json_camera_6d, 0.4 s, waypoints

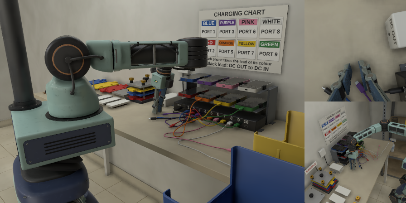R 25 34 1261, -15 89 43, 66 -24 72, 20. Base. Camera 417, -3 -96 -28
{"arm": {"position": [0.025, 0.034, 1.261], "rotation": [-0.741, -0.389, 0.547, 0.655, -0.240, 0.717], "gripper": 0.020}, "base": [0.000, 0.000, 0.000]}

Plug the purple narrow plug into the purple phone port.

{"arm": {"position": [0.026, 0.026, 1.257], "rotation": [-0.741, -0.389, 0.548, 0.656, -0.241, 0.716], "gripper": 0.020}, "base": [0.000, 0.000, 0.000]}
